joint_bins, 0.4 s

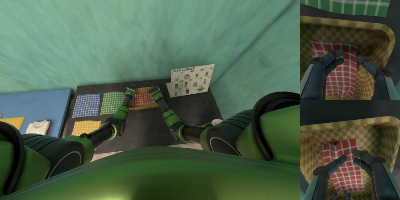R joints -18 8 76 -17 -47 -154, 555 -87 56, 0 0 -100, -100 1 0, 13, tips 0 -15 145, 12 14 146, -12 14 147. L joints -15 18 59 -15 -39 -157, 612 97 37, 0 0 -100, 100 -1 0, 28, tips 0 24 145, 12 -22 146, -12 -22 146. Torso joints 778. Base. Camera 96 -7 962, 43 -5 -90, -11 -99 0

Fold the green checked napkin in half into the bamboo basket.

130 127 145 133 113 120 27 128 128 128 128 128 128 128 128 128 127 117 167 134 100 120 58 128 128 128 128 128 128 128 128 128 128 128 128 128
